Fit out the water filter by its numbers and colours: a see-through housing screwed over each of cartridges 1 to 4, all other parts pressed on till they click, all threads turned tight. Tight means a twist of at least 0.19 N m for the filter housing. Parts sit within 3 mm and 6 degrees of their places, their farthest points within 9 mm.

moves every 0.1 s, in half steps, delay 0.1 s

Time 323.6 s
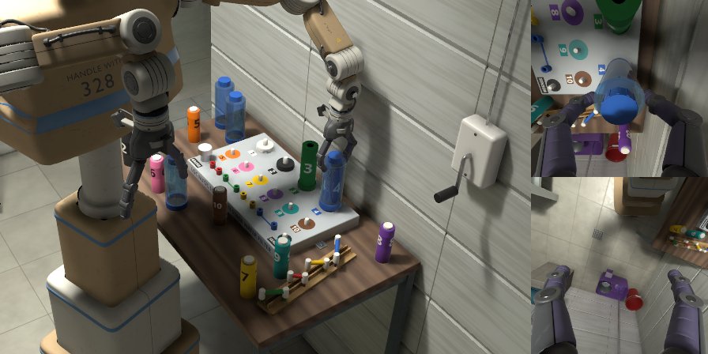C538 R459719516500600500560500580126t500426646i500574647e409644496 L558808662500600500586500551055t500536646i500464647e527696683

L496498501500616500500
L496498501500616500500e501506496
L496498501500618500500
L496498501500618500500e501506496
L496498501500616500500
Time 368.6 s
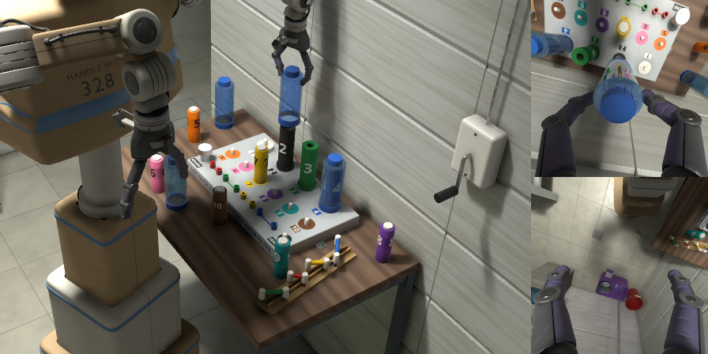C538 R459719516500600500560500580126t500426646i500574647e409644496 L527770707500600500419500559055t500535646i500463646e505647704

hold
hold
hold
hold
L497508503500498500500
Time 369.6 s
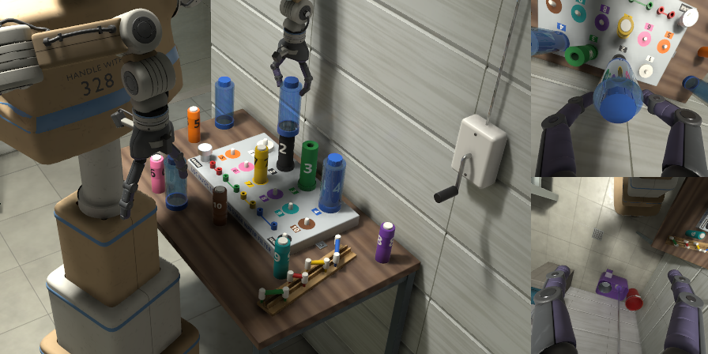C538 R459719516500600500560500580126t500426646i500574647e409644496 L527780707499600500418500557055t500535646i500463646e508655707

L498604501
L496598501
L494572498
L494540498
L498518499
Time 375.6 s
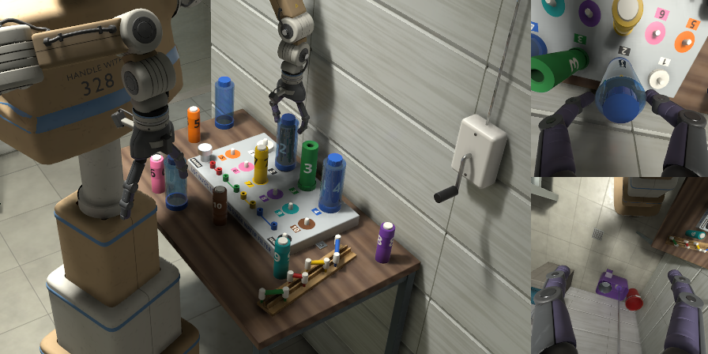C538 R459719516500600500560500580126t500426646i500574647e409644496 L527808706500600500416500554065t500541646i500459646e506686716

L496496499498384499500
L496496499500382500500
L498496499501380498500
L498498499501388498500
L496496501500430500500
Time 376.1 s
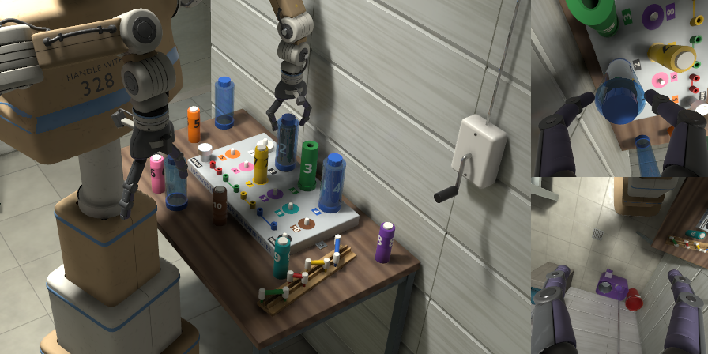C538 R459719516500600500560500580126t500426646i500574647e409644496 L527808706500600500411500455065t500541646i500459646e506686716

L496496501500470500500
hold
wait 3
L496496499
L494496498
hold
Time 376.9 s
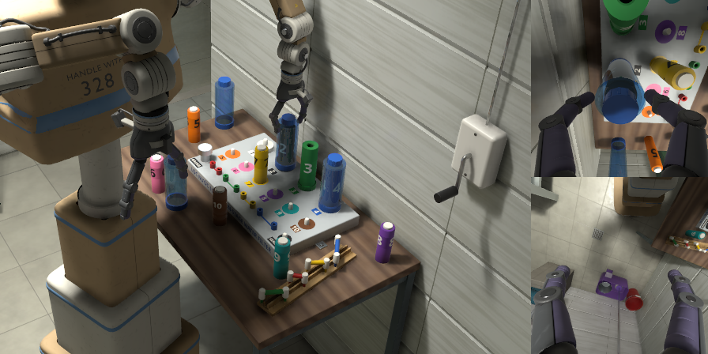C538 R459719516500600500560500580126t500426646i500574647e409644496 L527808706500600500423500437065t500541646i500459646e506686716

hold
hold
L498496499500504500500t500495500i500505500
L498496501500516500500
L498498501500552500500t500495500i500505500
L498498501500592500500t500495500i500507500
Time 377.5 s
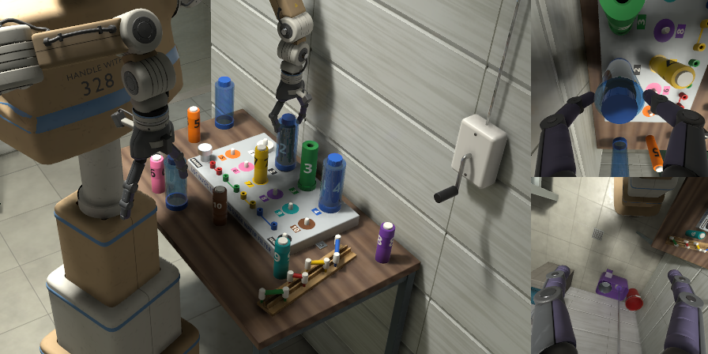C538 R459719516500600500560500580126t500426646i500574647e409644496 L526808706500600500420500440060t500538646i500462646e506686716

L498496499500612500500t500485497i500522495
L498496499500618500500t500474494i500536489
L498498499500618500500t500472492i500539486
L498496499500618500500t500471492
L498496499500618500500t500474493i500535489
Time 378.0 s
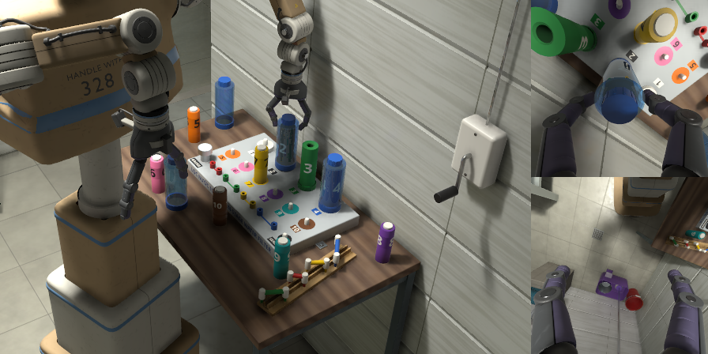C538 R459719516500600500560500580126t500426646i500574647e409644496 L526809706500600500404500528055t500536646i500465646e506686716

L498496499500618500500t500477494i500532491
L498496499500620500500t500479495i500529492
L498496499500618500500t500480496i500528493
L498496499500618500500t500481496i500527493
L498496499500620500500
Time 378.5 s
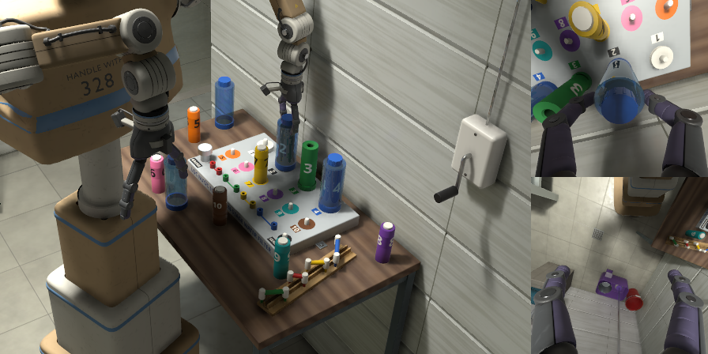C538 R459719516500600500560500580126t500426646i500574647e409644496 L526809706499600500476500597055t500536646i500464646e506687716

L498496499500620500500i500526494
L498496499500618500500
L496496499500618500500
L496498499500618500500
L496498499500618500500
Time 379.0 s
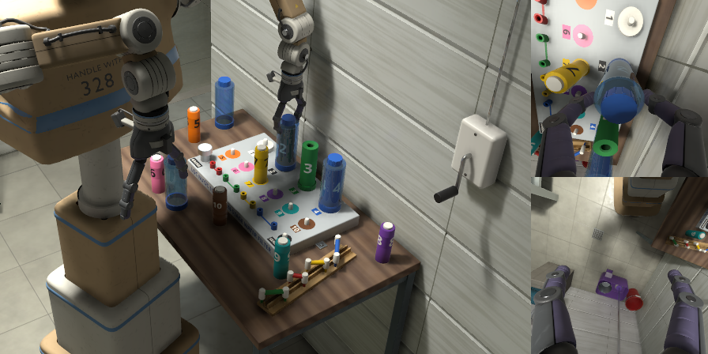C538 R459719516500600500560500580126t500426646i500574647e409644496 L527809706499600500572500569055t500536646i500464647e506687716

L496496499500620500500
L496496499500618500500
L496498499500616500500t500483496i500525494
L496498501500618500500
L496496501500618500500
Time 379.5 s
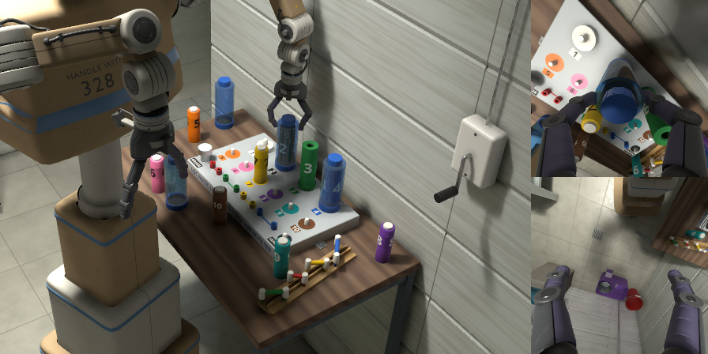C538 R459719516500600500560500580126t500426646i500574647e409644496 L527809706500600500596500473055t500536646i500464647e506687716

L496496501500620500500
L498498501500620500500t500482496i500526493
L498498501500620500500
L498496501500620500500
L498496501500618500500
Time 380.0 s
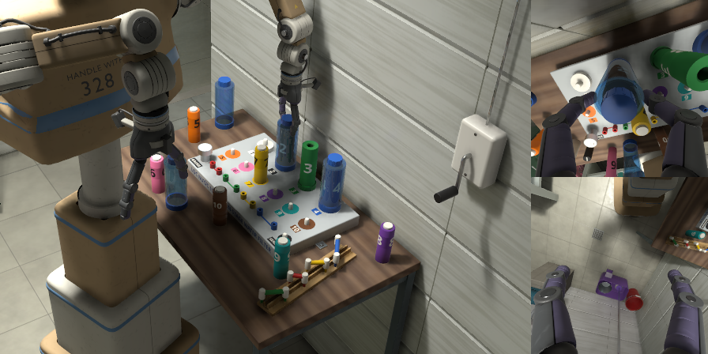C538 R459719516500600500560500580126t500426646i500574647e409644496 L526809706500600500524500403055t500536646i500464646e506687716

L498498499500612500500
L498496499500574500500
hold
hold
hold
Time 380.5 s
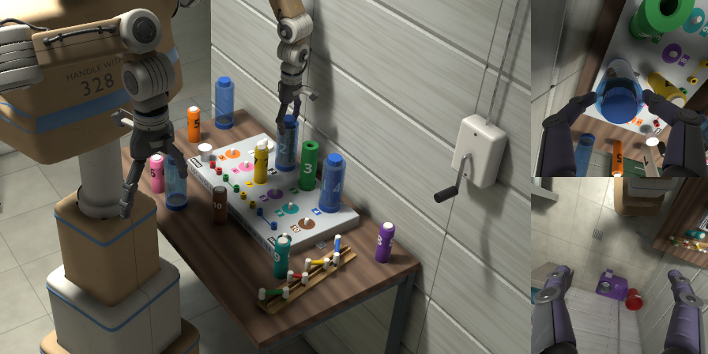C538 R459719516500600500560500580126t500426646i500574647e409644496 L526809706500600500453500412055t500536646i500464646e506687716

L498496501500496500500t500486497i500520496
L498496501500484500500t500495499i500507499
L498496499501446498500t500501500i500499500
L496496499501408498500t500503500i500497500
L496496499500388500500t500503500i500496500
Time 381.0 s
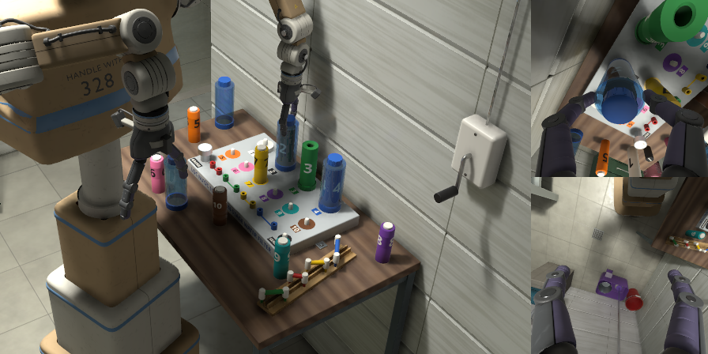C538 R459719516500600500560500580126t500426646i500574647e409644496 L527809706500600500477500403059t500538646i500463647e506687716

L496496499500384500500
L496496499500382500500
L496496499500382500500t500501500
L496496501500380500500
L496498501500382500500
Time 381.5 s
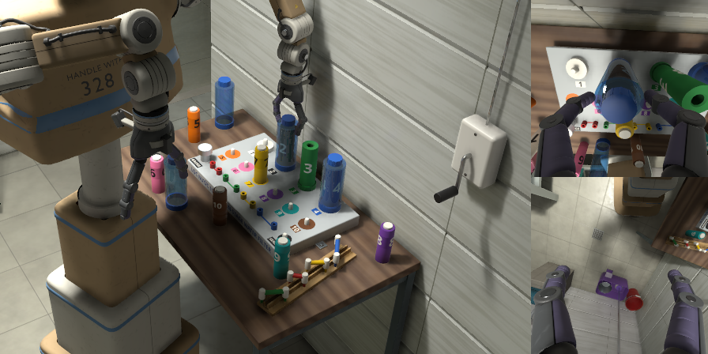C538 R459719516500600500560500580126t500426646i500574647e409644496 L527809706500600500572500430064t500541646i500460646e506687716

L498498499501382498500
L498496499501380498500
L496496499500382500500
L496496501500384500500
L496496501500384500500
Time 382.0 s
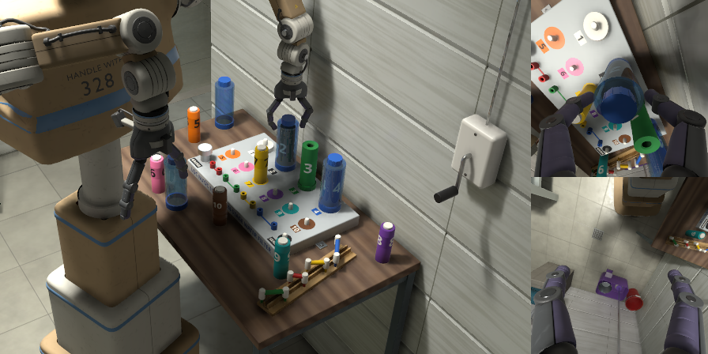C538 R459719516500600500560500580126t500426646i500574647e409644496 L527809706500600500596500527064t500541646i500460646e506687716

L498496499500382500500
L498496499500380500500
L496496499501382498500
L496496499501382498500
L496498499500382500500
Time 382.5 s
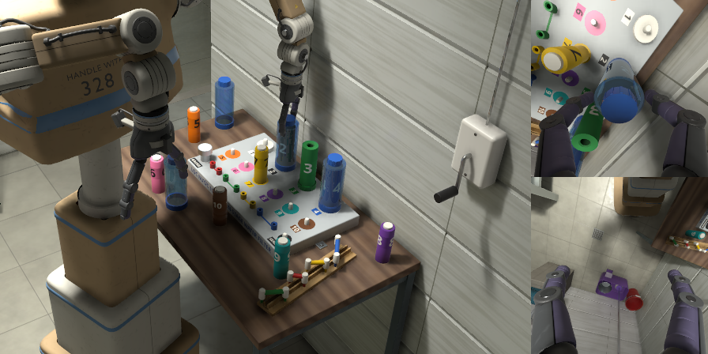C538 R459719516500600500560500580126t500426646i500574647e409644496 L526809706500600500525500597064t500541646i500460646e506687716

L498498499500382500500
L498496501500384500500
L498496501501382498500
L496496499501382498500
L496496499499382498500
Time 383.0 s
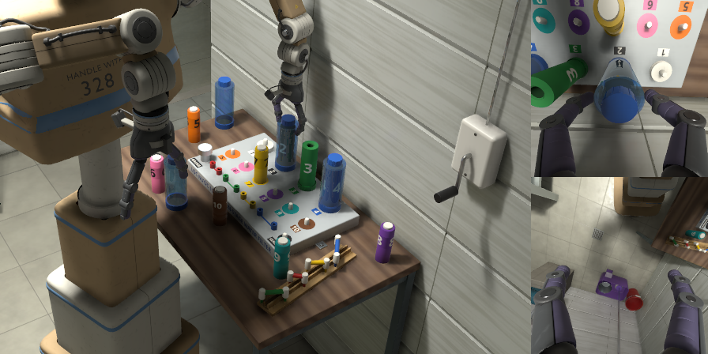C538 R459719516500600500560500580126t500426646i500574647e409644496 L527809707500600500429500570064t500541646i500460646e506687716

L496496499498382499500
L496496501500382500500
L498496499500382500500
L498496499500382500500
L498498499501388498500
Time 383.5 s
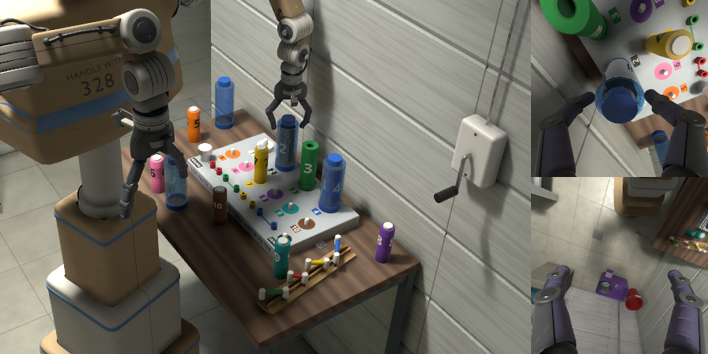C538 R459719516500600500560500580126t500426646i500574647e409644496 L527809706500600500403500475064t500541646i500460646e506687716

L496498501501426498500
hold
L496496501500496500500
hold
Lt500495500i500505500
L498496499500504500500
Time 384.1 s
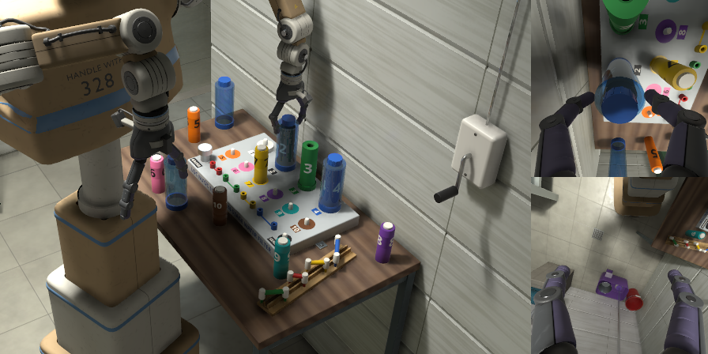C538 R459719516500600500560500580126t500426646i500574647e409644496 L526809707500600500423500437064t500541646i500460646e506687716

L498496499500516500500t500495500i500505500
L498496499500554500500t500493499i500510499
L496496499500592500500t500483496i500525494
L496496499500612500500t500473493i500538487
L498496499500616500500t500472492i500539486
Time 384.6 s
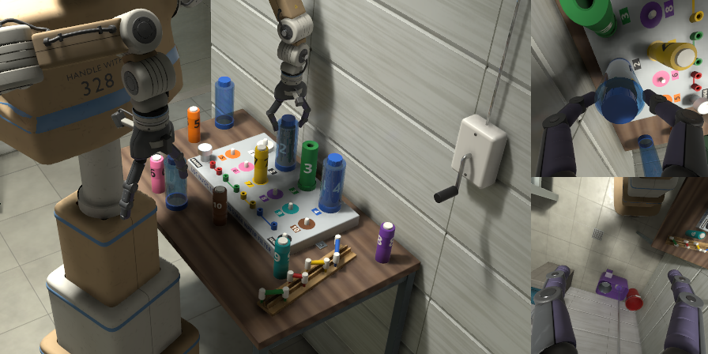C538 R459719516500600500560500580126t500426646i500574647e409644496 L527809706500600500403500477056t500537646i500464646e506687716

L498496499500618500500t500472492
L498496499500618500500t500475494i500535489
L498496501500620500500t500477495i500532491
L498496501500618500500t500479495i500530492
L498496499500618500500t500480496i500528493
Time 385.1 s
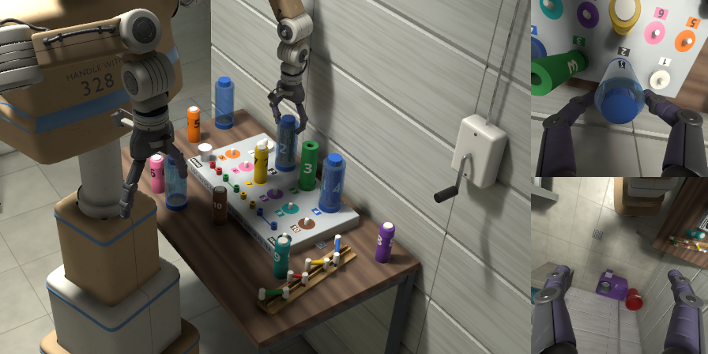C538 R459719516500600500560500580126t500426646i500574647e409644496 L526809706500600500431500572055t500536646i500464646e506687716

L498496499500620500500t500481496
L498496499500616500500i500527493
L498496499500620500500
L498496499500620500500
L498496499500618500500
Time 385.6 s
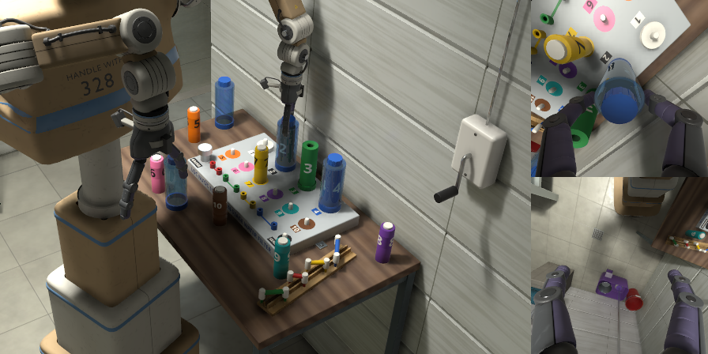C538 R459719516500600500560500580126t500426646i500574647e409644496 L526809706499600500528501596055t500536646i500464646e506687716

L498496499501618498500
L498496499501620498500
L498496499500620500500
L498496499500618500500
L498496499500620500500
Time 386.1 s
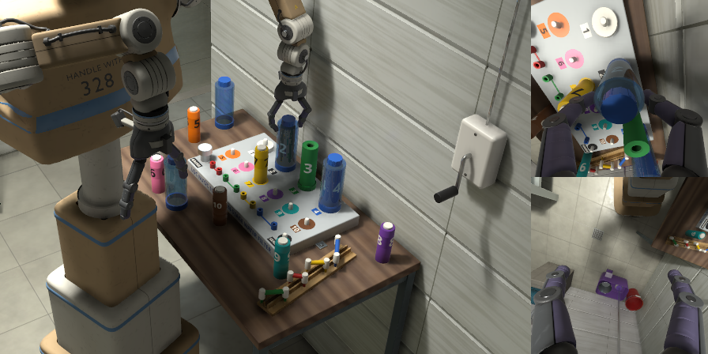C538 R459719516500600500560500580126t500426646i500574647e409644496 L527810706499600500597501524055t500536646i500464646e506688716

L496496499500616500500
L496496499500618500500
L496496499500620500500
L496496499500620500500
L496496499500618500500
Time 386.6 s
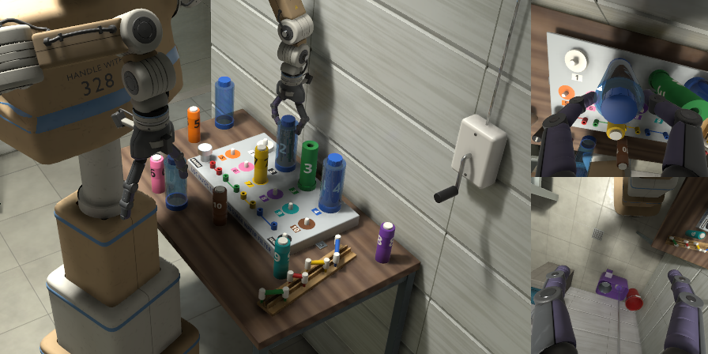C538 R459719516500600500560500580126t500426646i500574647e409644496 L527810706500600500569500428055t500536646i500464647e506688716

L498496499500618500500
L498496499500620500500
L498496501500620500500
L498496501500612500500
L498496501500572500500
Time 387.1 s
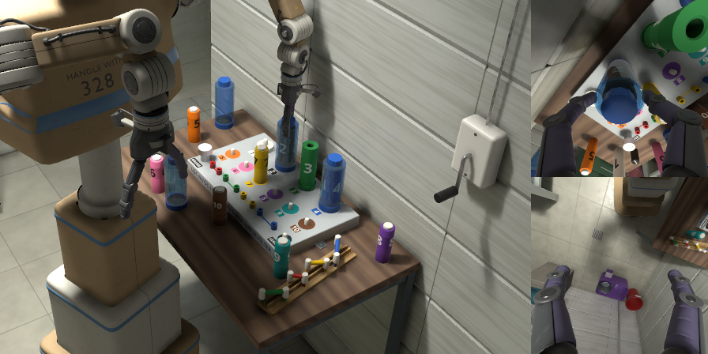C538 R459719516500600500560500580126t500426646i500574647e409644496 L527810706500600500473500404055t500536646i500464647e506688716

hold
L498496499500506500500
hold
hold
L498496499501496498500t500486498i500520496
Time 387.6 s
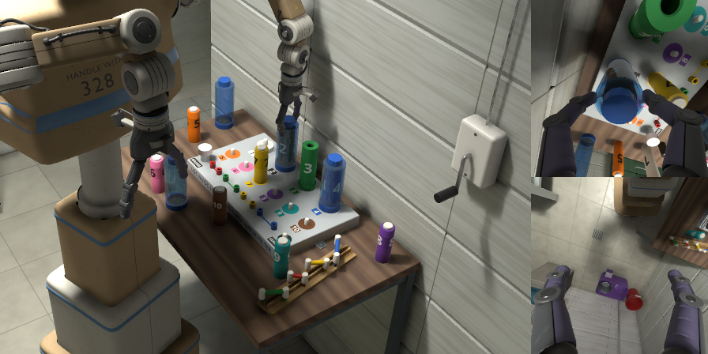C538 R459719516500600500560500580126t500426646i500574647e409644496 L527810706500600500453500412055t500536646i500464647e505688716

L498496499501484498500t500495499i500507499
L498496501500452500500t500501500i500499500
L498496499500418500500t500503500i500497500
L496496499500400500500t500503500i500496500
L496496499501396498500t500502500
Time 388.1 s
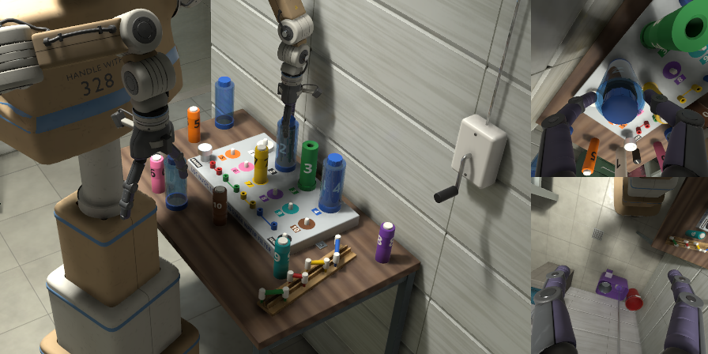C538 R459719516500600500560500580126t500426646i500574647e409644496 L527810706500600500491500400061t500539646i500462647e505688716

L494496500501396498500
L496496501500396500500
L496496501500398500500
L496498499500398500500
L496498499501398498500
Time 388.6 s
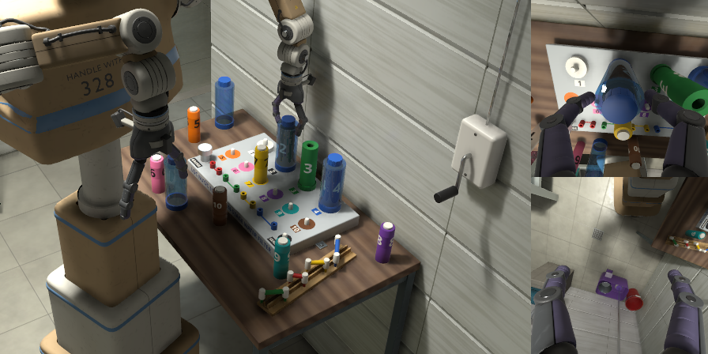C538 R459719516500600500560500580126t500426646i500574647e409644496 L527810707500600500573500432064t500541646i500460647e506688716

L498496499501396498500
L496496499500398500500
L496496499500394500500
L498496499500396500500
L498496499501404498500
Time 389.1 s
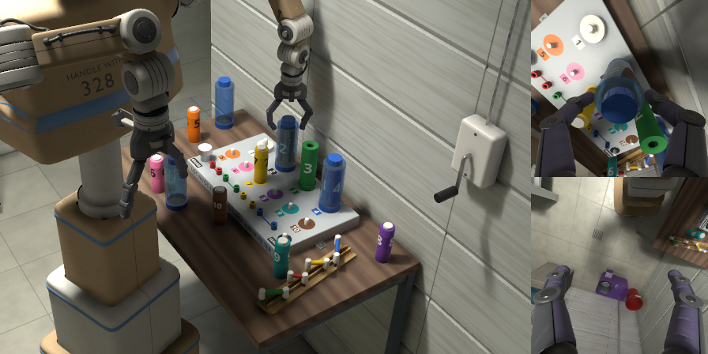C538 R459719516500600500560500580126t500426646i500574647e409644496 L526810706500600500599500517064t500541646i500460647e506688716

L498496499501438498500
L496496501500474500500
hold
hold
L496498499500506500500t500495500i500505500
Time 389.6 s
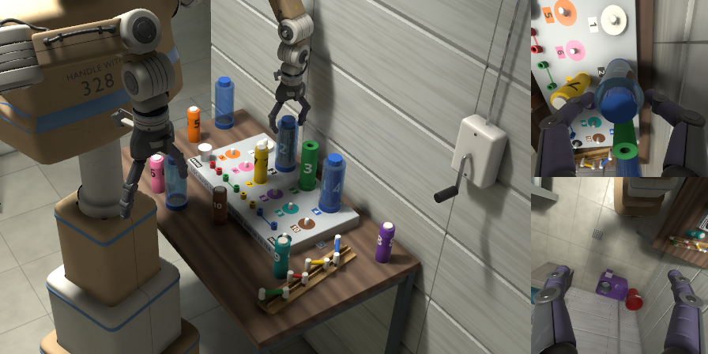C538 R459719516500600500560500580126t500426646i500574647e409644496 L527810707500600500586500551064t500541646i500460647e506688716

L496498499500516500500
L498496499500548500500t500495500i500505500
L498496499500580500500t500493499i500511498
L496496499500598500500t500483496i500526493
L496496499500604500500t500473492i500540486
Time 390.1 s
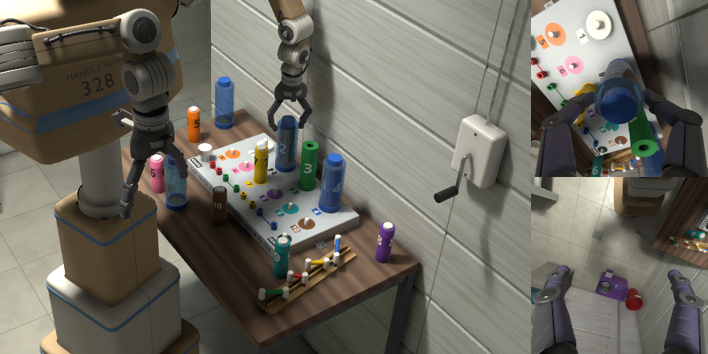C538 R459719516500600500560500580126t500426646i500574647e409644496 L527810707499600500599500513057t500537646i500463646e505688716

L496496499498602499500t500473492i500540486
L498496499500604500500t500473492i500539487
L496496499500604500500t500475494i500536489
L496496499500606500500t500478494i500533490
L496496499500602500500t500479495i500531491
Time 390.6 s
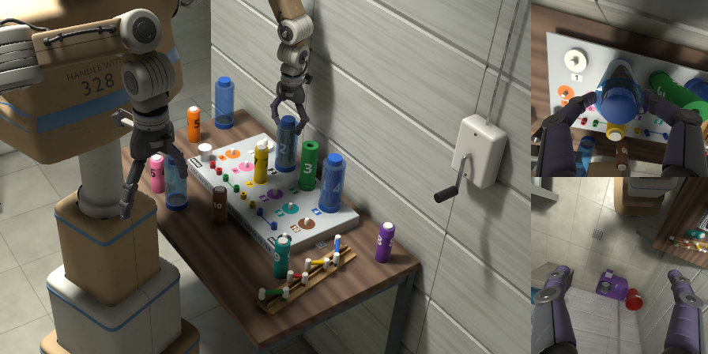C538 R459719516500600500560500580126t500426646i500574647e409644496 L527810706500600500571500430055t500535646i500464646e505688716

L498496501500602500500t500480495i500530492
L498496501500604500500t500481496i500529493
L498496501500604500500
L498496501500604500500
L498496499500600500500
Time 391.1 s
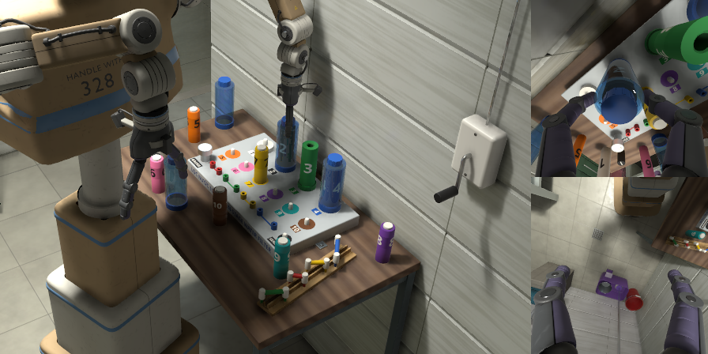C538 R459719516500600500560500580126t500426646i500574647e409644496 L527810706500600500489500401055t500536646i500464646e505688716

L498496499500564500500
L496496499500526500500
hold
Li500527493
Lt500486497i500520496
L491494502t500495499i500507499
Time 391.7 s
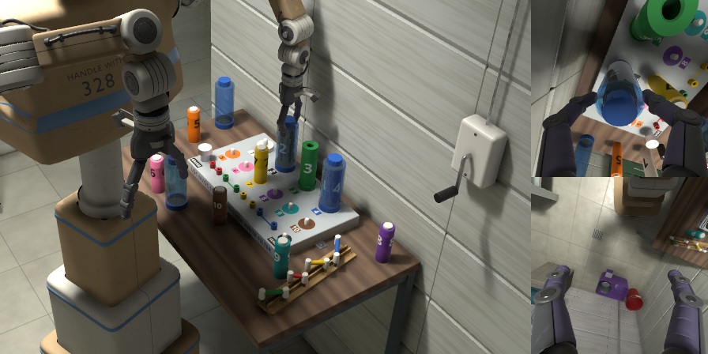C538 R459719516500600500560500580126t500426646i500574647e409644496 L527810706500600500454500411055t500536646i500464646e505688716

L491490504t500501500i500499500
L486476505t500503500i500497500
L478458506t500505500i500496500e515450492
L454450510500490500500t500505500i500495500e519432482
L427454515500476500500t500503500i500496500
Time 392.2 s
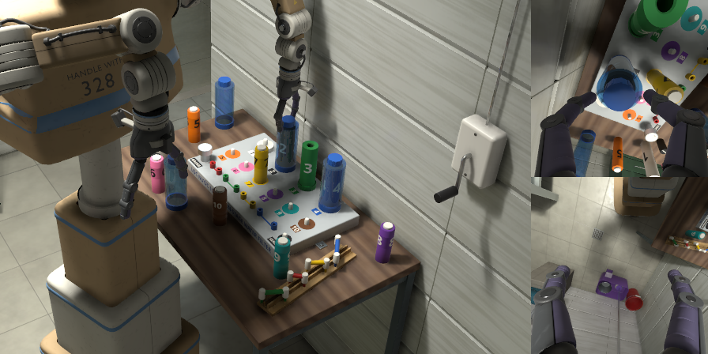C538 R459719516500600500560500580126t500426646i500574647e409644496 L524805707500600500454500411064t500541646i500460647e507683715

L406464524500468500500i500498500
L397478528498468499500
L391490528498470499500
L389496526500470500500
L386500523500468500500
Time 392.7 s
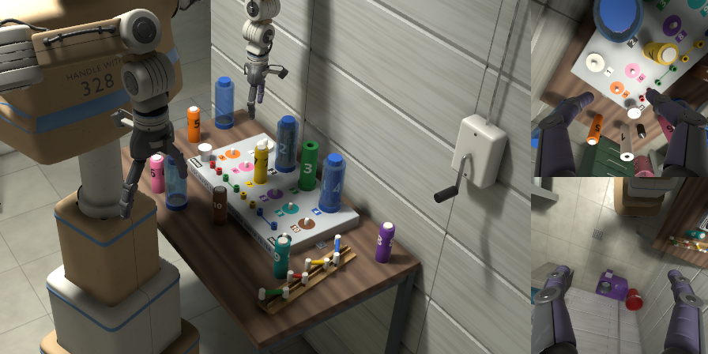C538 R459719516500600500560500580126t500426646i500574647e409644496 L500799714500600500479500402068t500543646i500458647e508672713

L386500517500468500500
L388500509498470499500
L387500504500470500500
L384500500500468500500
L386500492501468498500
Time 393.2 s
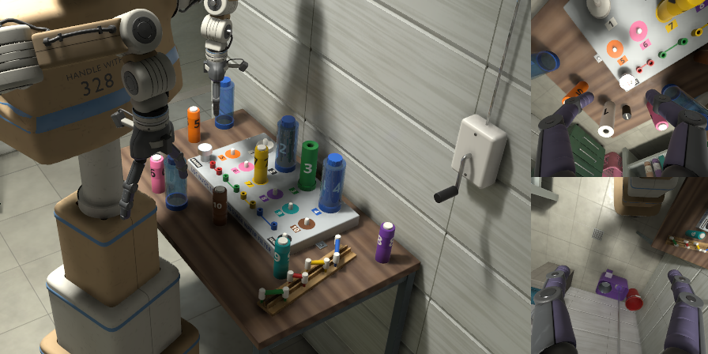C538 R459719516500600500560500580126t500426646i500574647e409644496 L472799717500600500507500400068t500543646i500458647e504681718

L386502486501468498500
L389506482501470498500
L393520481500470500500
L399538481500470500500
L415562483500468500500
